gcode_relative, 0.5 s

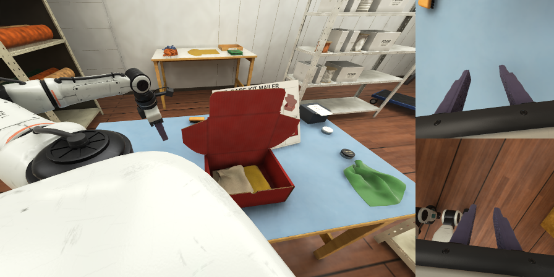R 402 -362 161, 0 0 -100, -5 -100 0, 35. L 204 639 92, 18 19 -97, -6 -98 -20, 59. Base. Head 60 40. Camera 112 74 506, 38 66 -64, 87 -50 0

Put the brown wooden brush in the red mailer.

T2 G91 G1 X84.3 Y46.0 Z0.4 A-0.8 B-1.7 C-6.0 S58.6
